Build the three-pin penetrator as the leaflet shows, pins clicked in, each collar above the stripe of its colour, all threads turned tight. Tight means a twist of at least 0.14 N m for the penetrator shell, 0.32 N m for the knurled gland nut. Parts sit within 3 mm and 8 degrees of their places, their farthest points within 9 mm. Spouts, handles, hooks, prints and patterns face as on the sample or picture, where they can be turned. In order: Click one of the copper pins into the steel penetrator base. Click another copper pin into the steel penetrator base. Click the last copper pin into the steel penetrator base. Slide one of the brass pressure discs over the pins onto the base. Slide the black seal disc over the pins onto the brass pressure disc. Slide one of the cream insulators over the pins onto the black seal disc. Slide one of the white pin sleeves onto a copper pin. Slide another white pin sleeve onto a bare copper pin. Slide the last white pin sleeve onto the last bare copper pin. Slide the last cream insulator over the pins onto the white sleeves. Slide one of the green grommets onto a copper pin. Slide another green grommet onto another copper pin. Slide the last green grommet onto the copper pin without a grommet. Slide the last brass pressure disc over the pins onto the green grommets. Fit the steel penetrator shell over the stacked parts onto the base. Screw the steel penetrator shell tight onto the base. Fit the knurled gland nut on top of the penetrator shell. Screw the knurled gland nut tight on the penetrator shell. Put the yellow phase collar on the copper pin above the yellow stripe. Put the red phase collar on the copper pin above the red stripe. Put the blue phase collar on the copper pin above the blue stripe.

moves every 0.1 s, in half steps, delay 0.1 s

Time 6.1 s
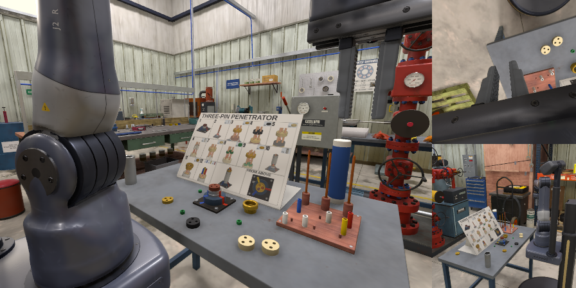C510 R540505309500600500423500564019e458431325

R535518599503502501500
R536516601
R536516601502502499500
R535518602
R535518602
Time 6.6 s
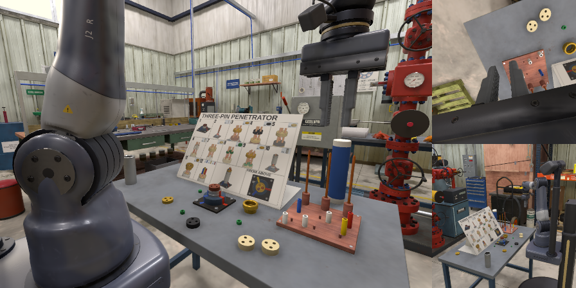C510 R550510337500600500425500566019e467433329

R535520602502502499500
R534520600
R534520600
R535522599502502499500
R535524599
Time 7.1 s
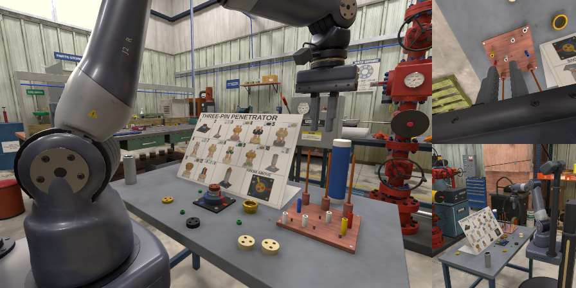C510 R559516365500600500425500567019e479438338

R534526600
R532526597500502500500
R532530594
R530534586
R522536568
